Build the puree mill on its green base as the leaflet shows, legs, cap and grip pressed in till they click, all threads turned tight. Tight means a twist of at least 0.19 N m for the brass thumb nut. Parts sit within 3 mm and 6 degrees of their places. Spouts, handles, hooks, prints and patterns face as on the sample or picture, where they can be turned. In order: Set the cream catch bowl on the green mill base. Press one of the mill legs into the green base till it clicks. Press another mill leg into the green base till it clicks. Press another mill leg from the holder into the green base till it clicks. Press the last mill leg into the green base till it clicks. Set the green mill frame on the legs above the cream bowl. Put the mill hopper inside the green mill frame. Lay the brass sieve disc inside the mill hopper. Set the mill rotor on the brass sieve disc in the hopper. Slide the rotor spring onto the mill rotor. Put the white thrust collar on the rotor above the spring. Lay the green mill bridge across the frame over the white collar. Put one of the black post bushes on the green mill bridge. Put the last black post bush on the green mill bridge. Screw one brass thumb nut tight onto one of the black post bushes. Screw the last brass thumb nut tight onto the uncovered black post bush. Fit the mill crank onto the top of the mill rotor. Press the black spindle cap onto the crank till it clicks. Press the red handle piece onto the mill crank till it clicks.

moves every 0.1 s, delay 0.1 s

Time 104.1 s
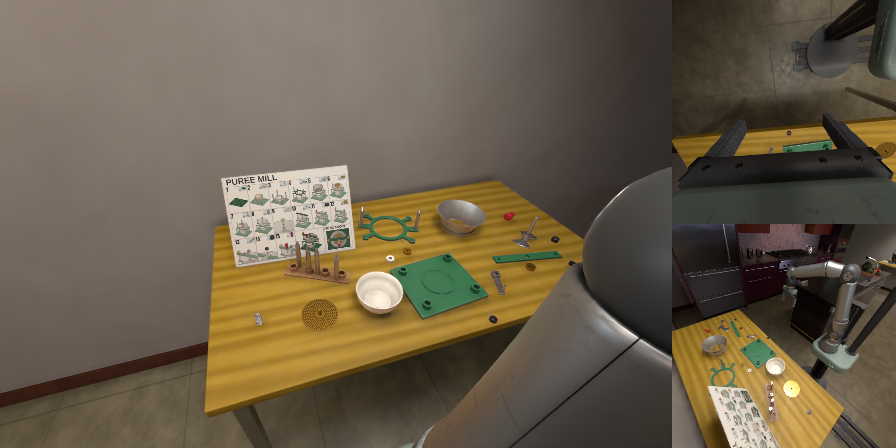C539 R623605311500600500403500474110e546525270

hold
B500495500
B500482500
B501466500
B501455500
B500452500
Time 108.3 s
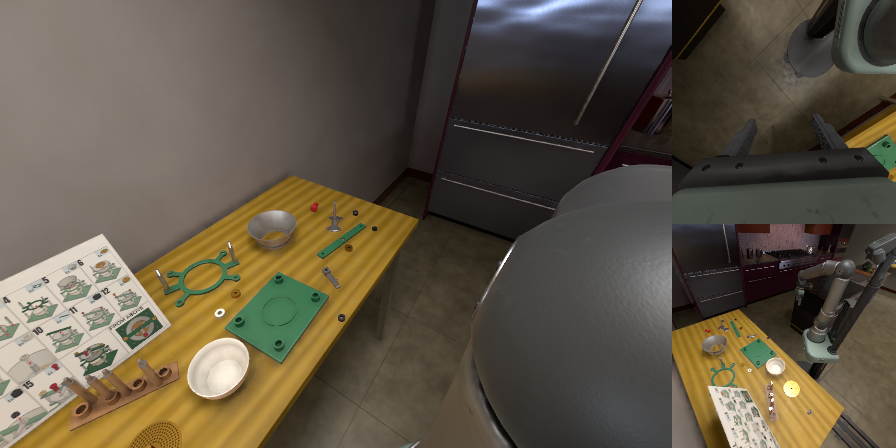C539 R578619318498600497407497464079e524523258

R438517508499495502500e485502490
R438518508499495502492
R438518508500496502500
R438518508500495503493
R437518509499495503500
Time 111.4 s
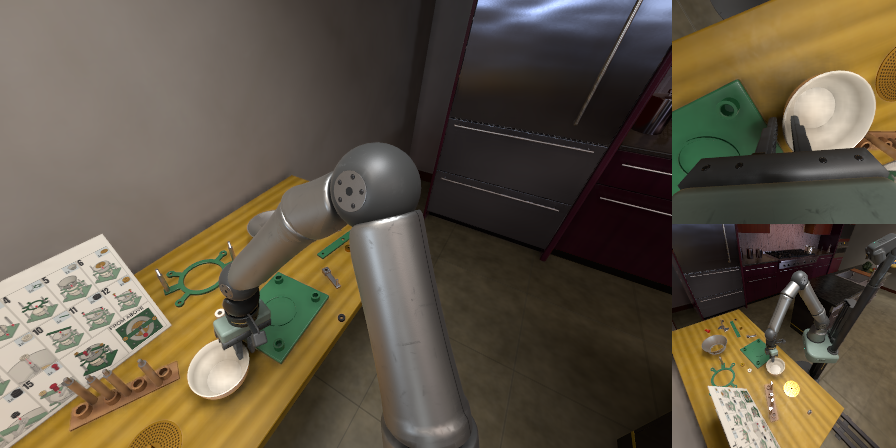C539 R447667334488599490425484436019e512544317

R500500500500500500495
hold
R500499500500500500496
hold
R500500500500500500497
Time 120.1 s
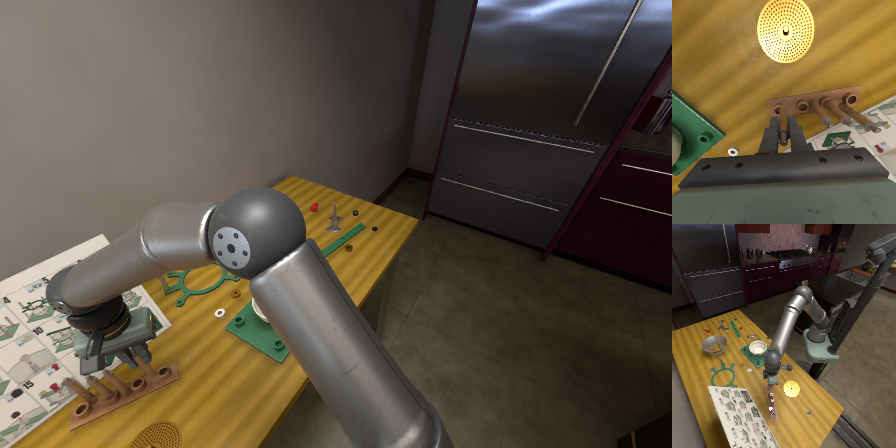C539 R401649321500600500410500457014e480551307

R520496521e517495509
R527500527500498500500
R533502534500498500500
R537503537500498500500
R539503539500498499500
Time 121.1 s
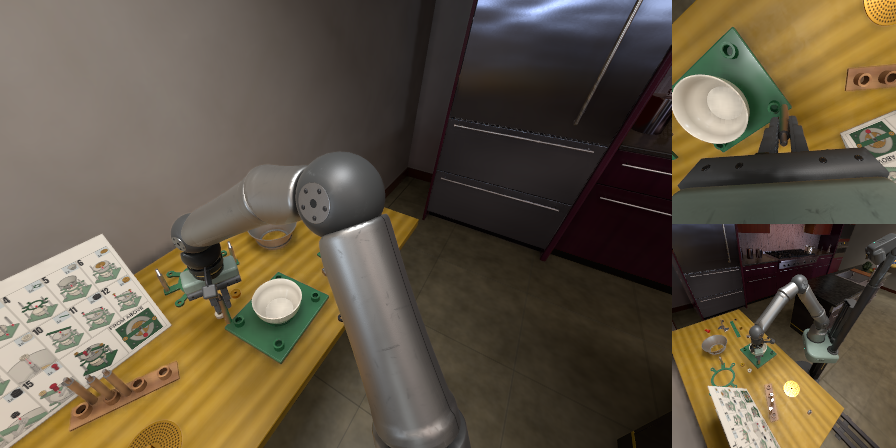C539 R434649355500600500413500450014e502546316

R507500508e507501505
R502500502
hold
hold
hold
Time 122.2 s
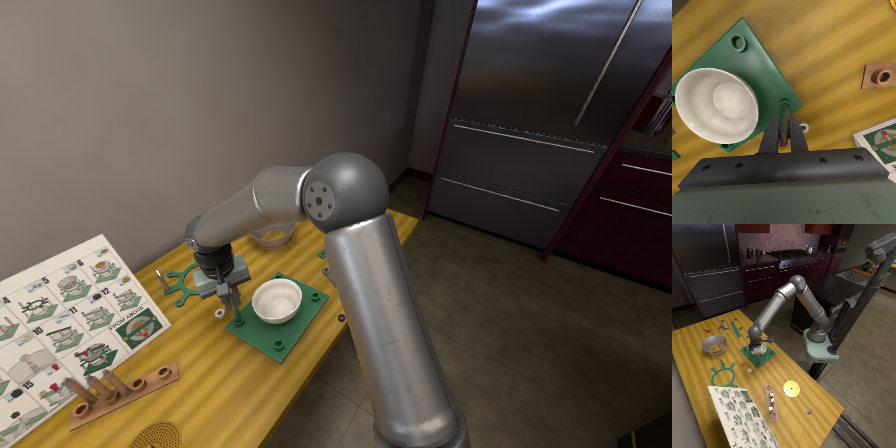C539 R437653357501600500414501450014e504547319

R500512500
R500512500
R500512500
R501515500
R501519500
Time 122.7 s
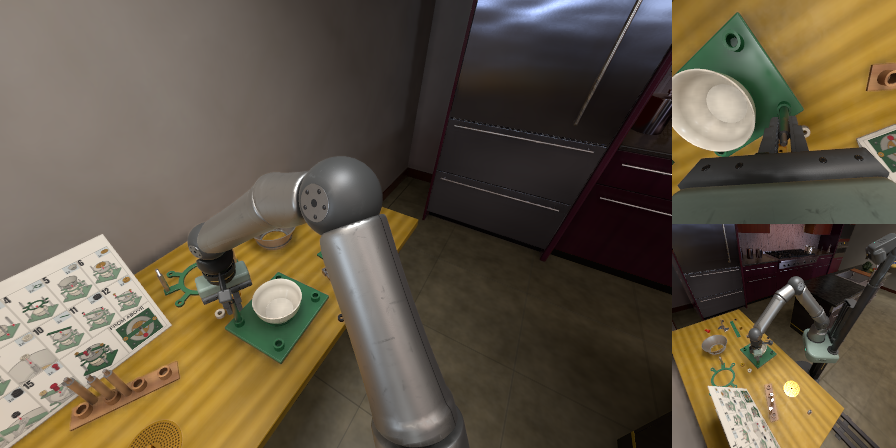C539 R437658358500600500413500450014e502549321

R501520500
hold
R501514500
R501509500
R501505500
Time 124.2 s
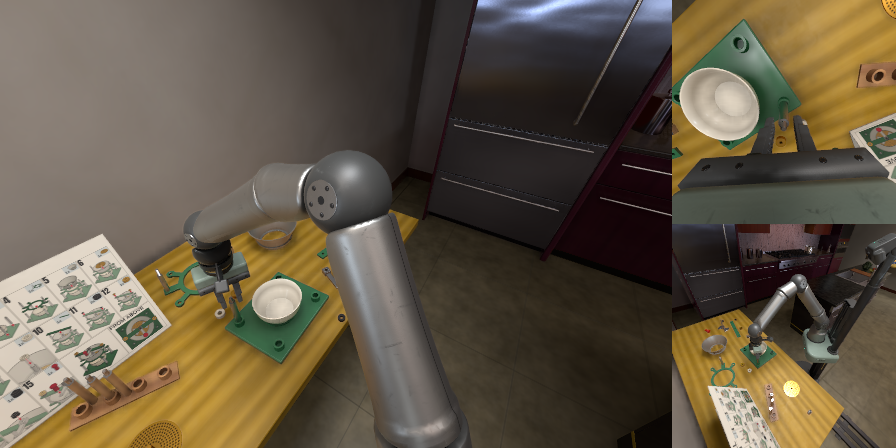C539 R437649357500600500414500450027e504546317

R486475494
R477470490500498500500
R471468485500495500500
R468480479500489500500e488504498
R467495474500483500500
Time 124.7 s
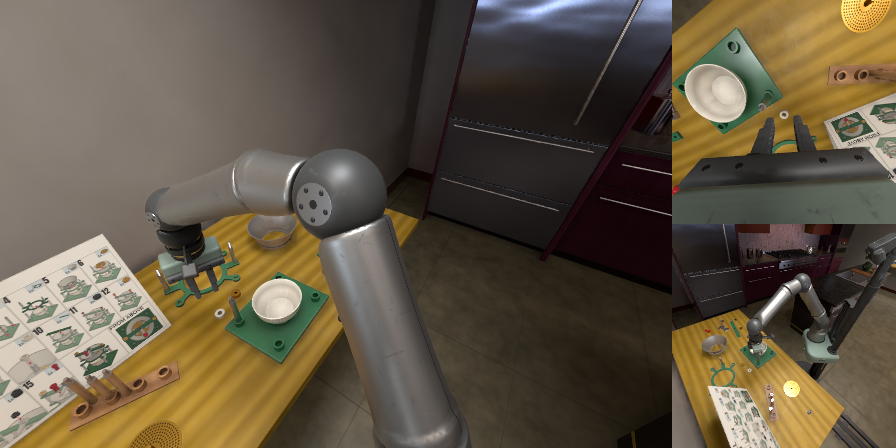C539 R427634353500600500415500447027e502543312

R466506470500478500500
R464511467500475500503
R464514467500474500500
R464514466500474500500
R464513466500474500500
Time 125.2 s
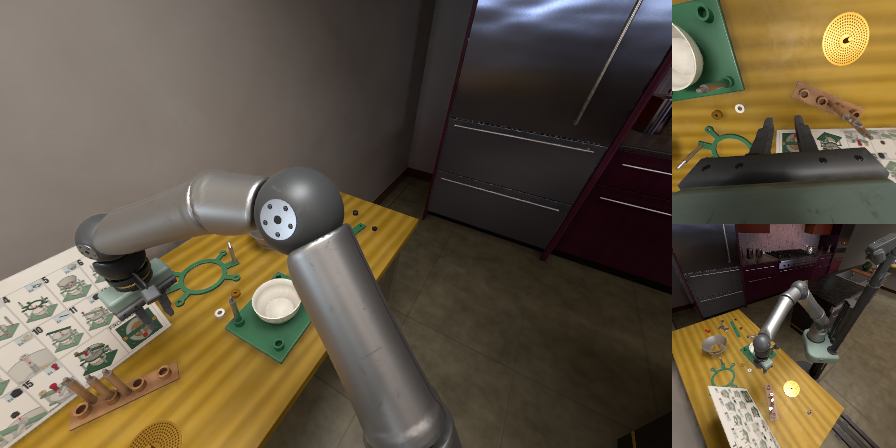C539 R406637335500600500449500414030e491549313

R465513467500474500500
R467513470500476500500
R470511472500478501500
R478508479500484501500e483515500
R486505487500490500500e489511501
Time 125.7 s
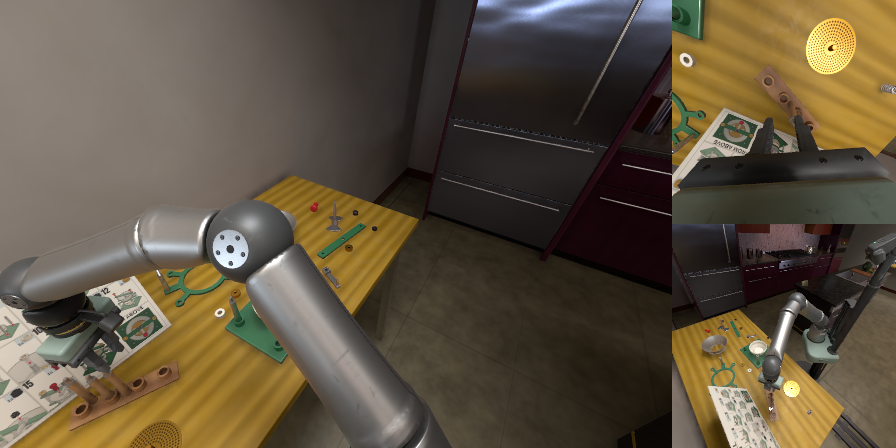C539 R389643319500600500489500401030e476559312

R493503494499495500500
hold
R501500500500500500500
hold
R500502500
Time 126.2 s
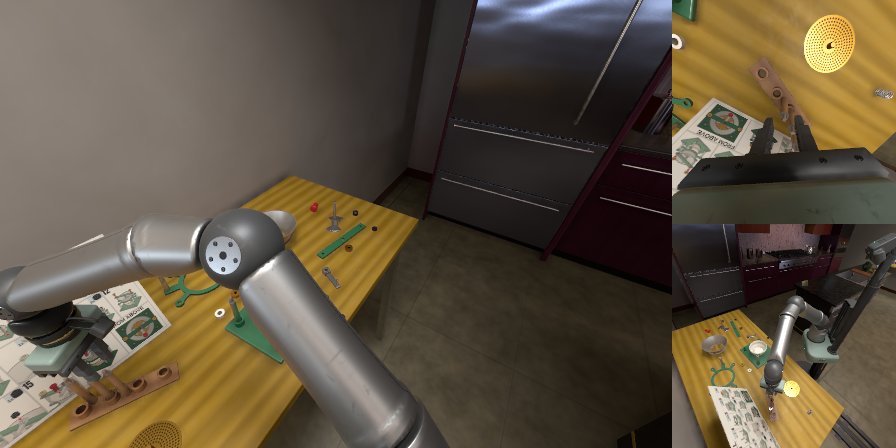C539 R385645315500600500499500400030e472562312

R500510500
R500519500
R500525500
R500527500
R500523500
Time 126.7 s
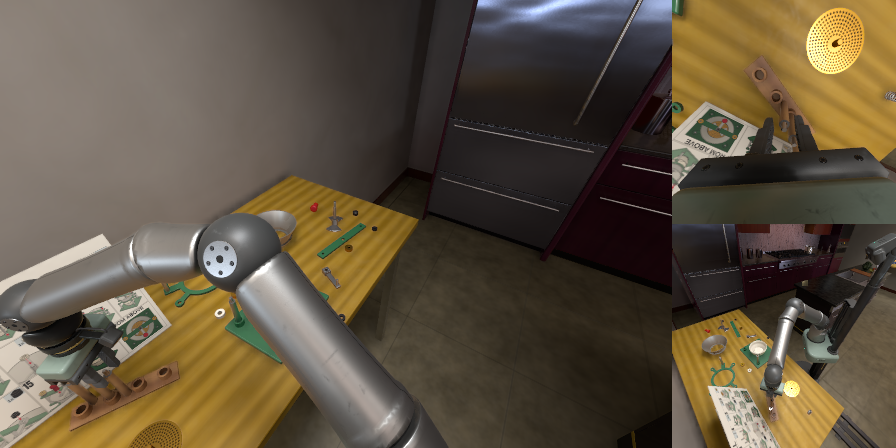C539 R385654315500600500499500400030e471565313

R500516500
R500508500
R500502500
hold
R500499500500500500470
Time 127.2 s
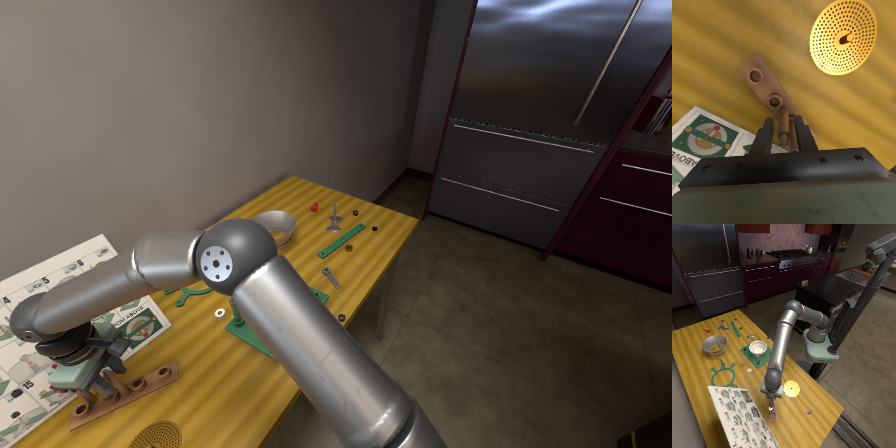C539 R385660315500600500499500400030e469567314

hold
hold
hold
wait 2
R500490500
R500480500
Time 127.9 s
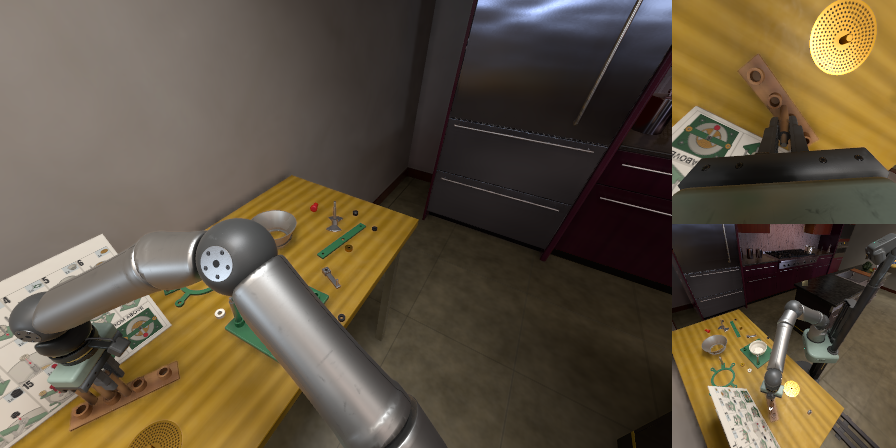C539 R385659315501600500499500400014e469567314

R502475500
R505476502
R514484505
R524493507
R536499512e529482509
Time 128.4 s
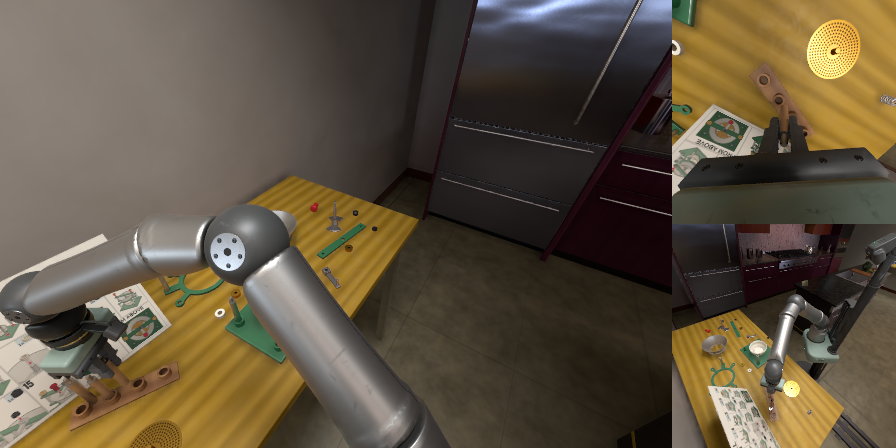C539 R390648317500600500499500400014e474561313

R546501515e536480509
R551501517e540478506
R553500517
R554500518
R554500517
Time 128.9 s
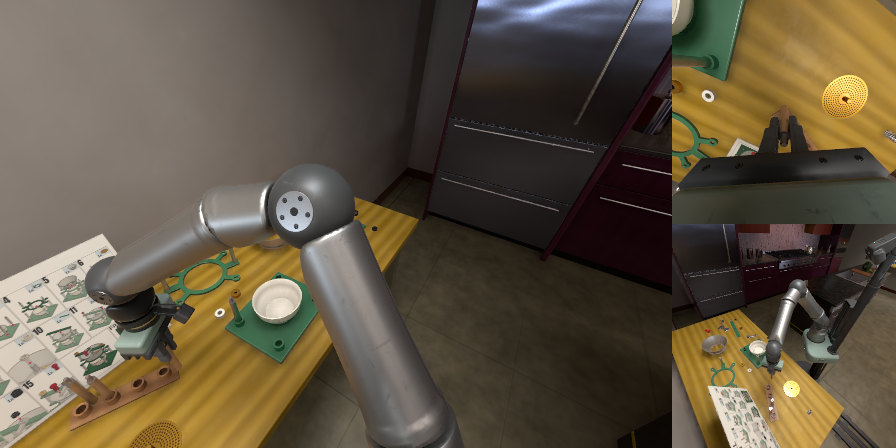C539 R413649324500600500499500400014e494549316

R553500517
R553501517
R554501518e537486493
R554500517e536488491
R550501516
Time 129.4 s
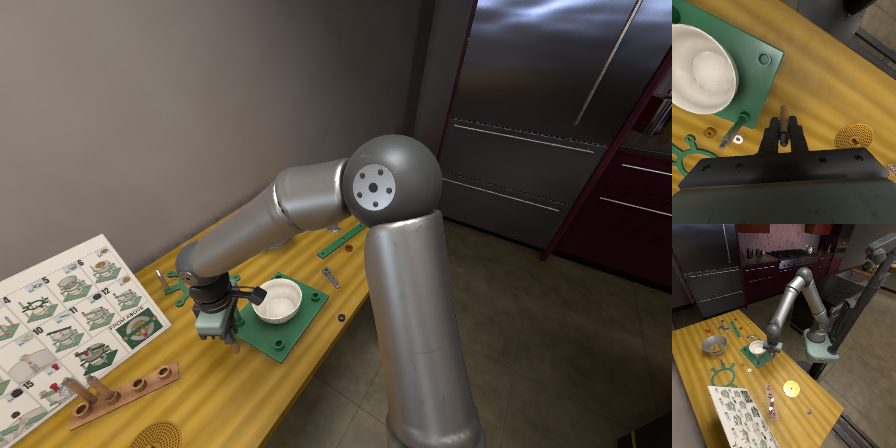C539 R443649334500600500499500400014e515539312

R545501515
R534500512
R522500507500501500500
R510500503
hold
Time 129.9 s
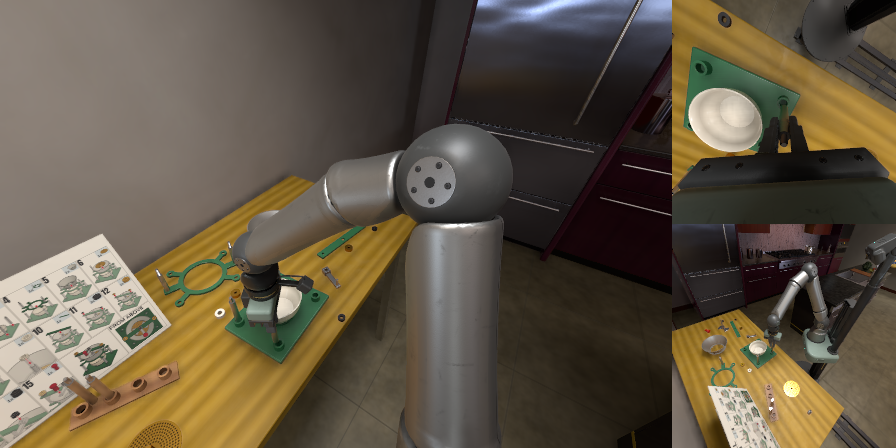C539 R465649340500600500498500400014e528535306

hold
R500500500
R500501500
R500506500
R500511500
R500511500
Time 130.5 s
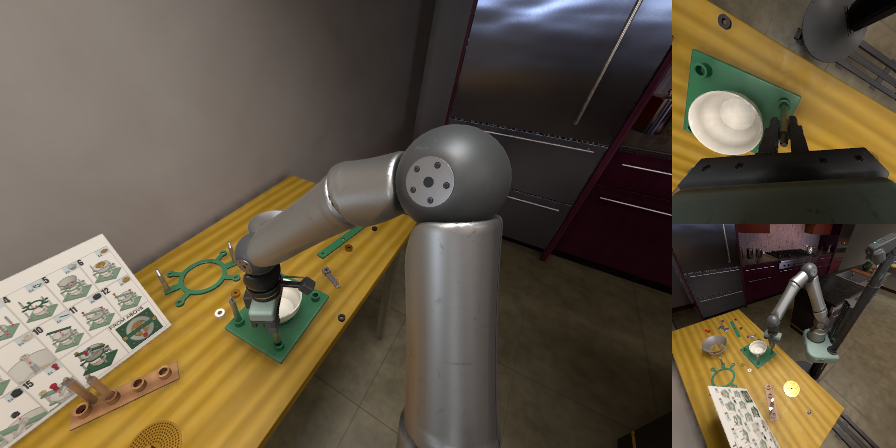C539 R466651341500600500498500400014e528535307

R500510500
R500510500
R500511500
R500512500
R500512500
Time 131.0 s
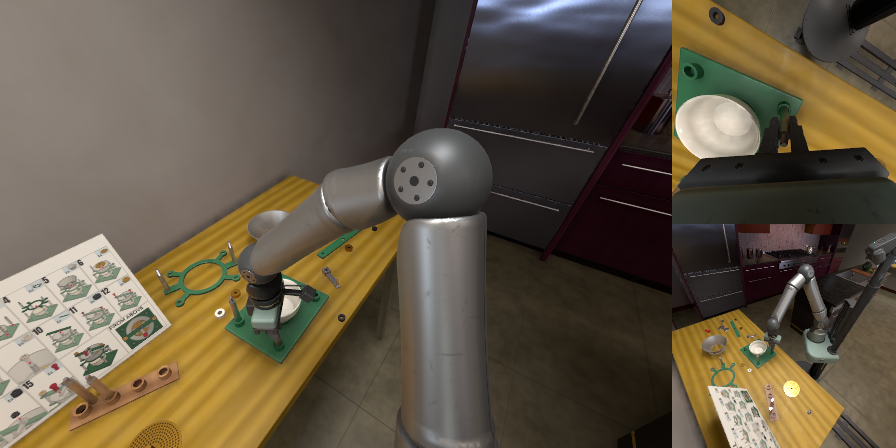C539 R466657341500600500498500400014e526537311

R500515500
R500519500
R500520500500500500500
hold
R500514500
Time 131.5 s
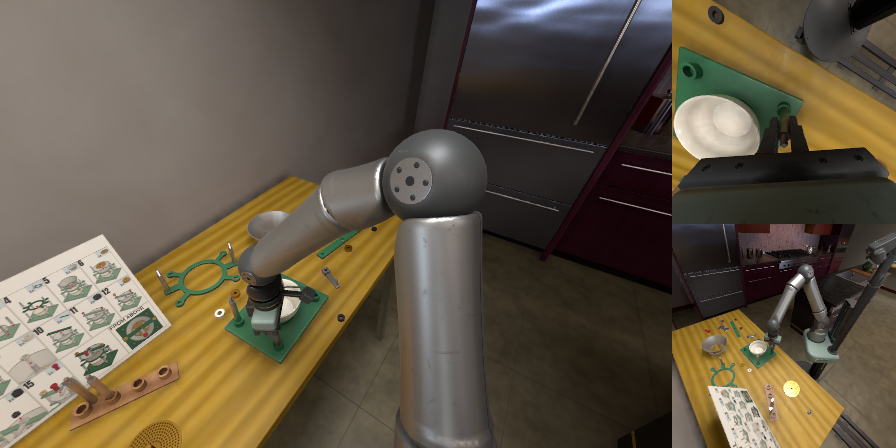C539 R465658341500600500498500400014e525538312

R500508500
R500504500
R500500500
hold
R500499500
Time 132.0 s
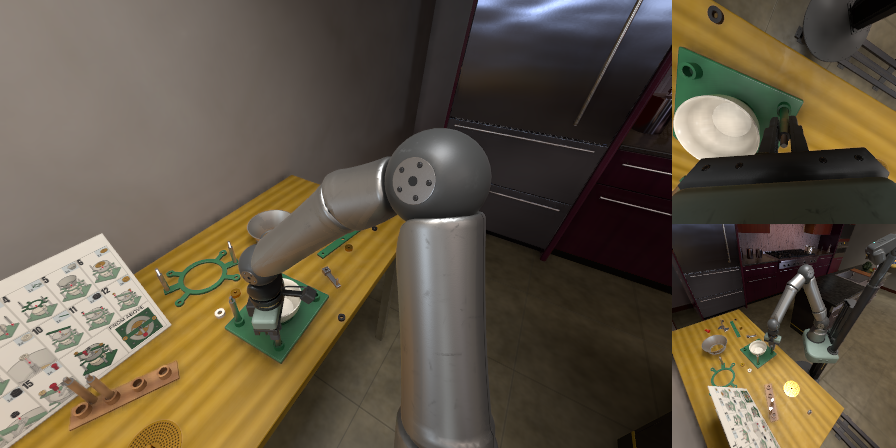C539 R466657341500600500498500400014e526537311

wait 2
R500500500500500500513
R500498500
R500490500
R500481500e507494490
R500475500e509492487
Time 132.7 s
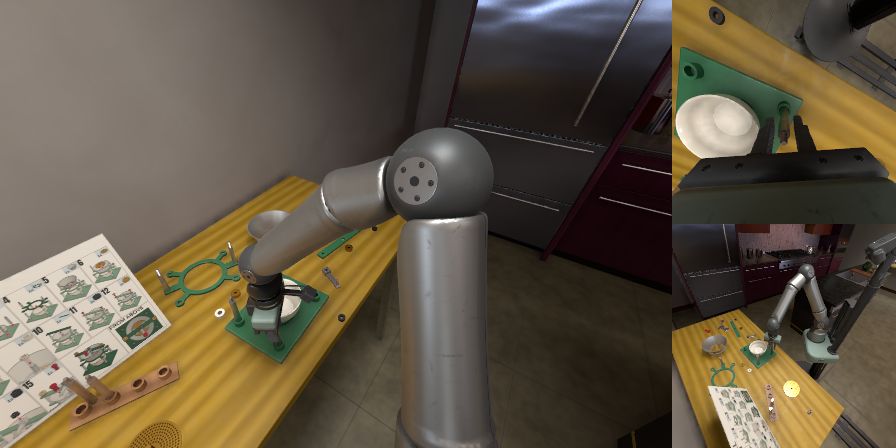C539 R466655340500600500498500400027e526537309

R500474500
R497476499
R491481497
R481490494
R471498490
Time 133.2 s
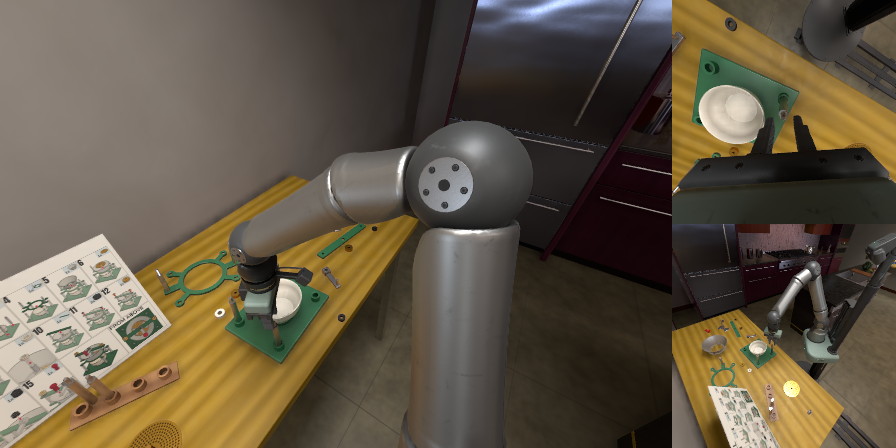C539 R464642340500600500498500400027e529533302

R459502487500499500500
R450503483
R445503481
R443502481500499500503
R442502481e461520516
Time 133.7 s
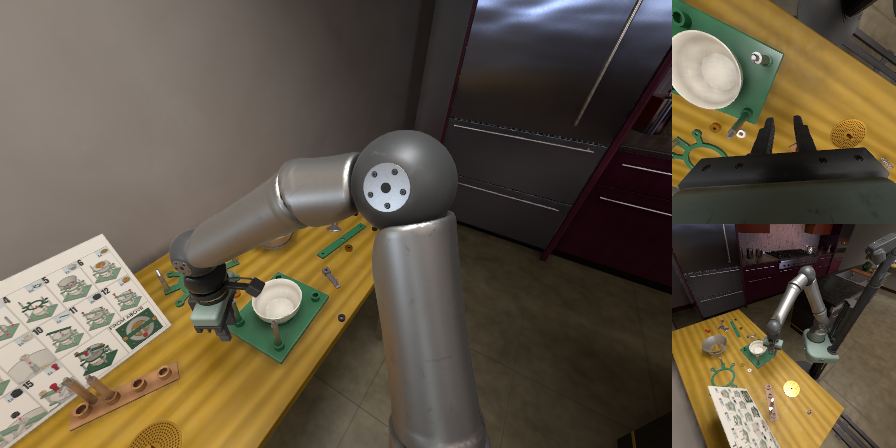C539 R440643332500600500499500400027e515538309

R442503481
R443503481
R443502481500499501500
R443502481
R444503482500499500500
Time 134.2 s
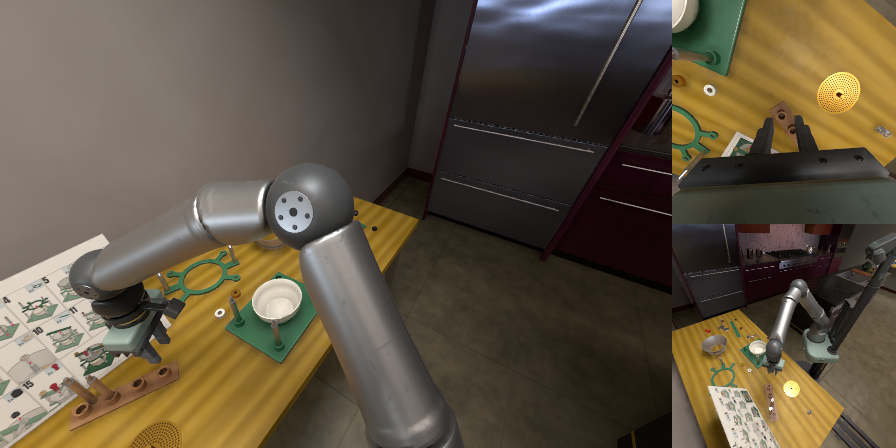C539 R408644322500600500501500400030e491550315

R447502483
R454502485e463527493
R466501489e473522494
R478501493
R490500497
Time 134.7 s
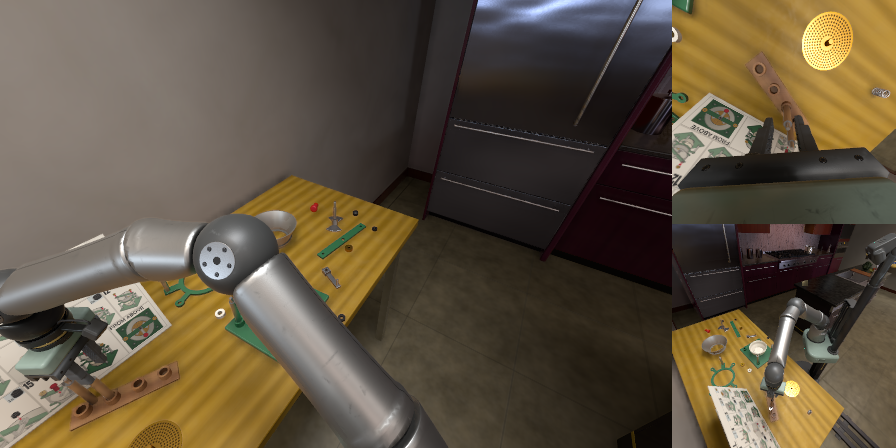C539 R382645313501600500501500400030e469565311

R497500499
hold
hold
R500510500
R500520500500499500500
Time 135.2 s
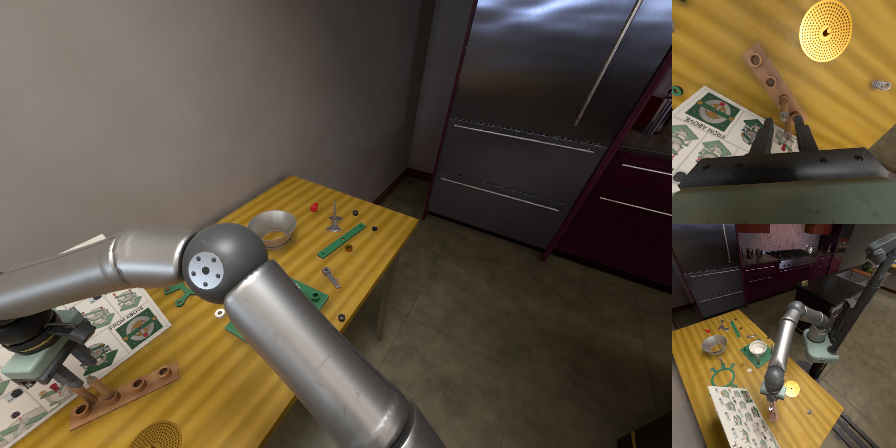C539 R379645312500600500501500400030e467566310

R500526500
R500527499
R500522500
R500516500
R500508500
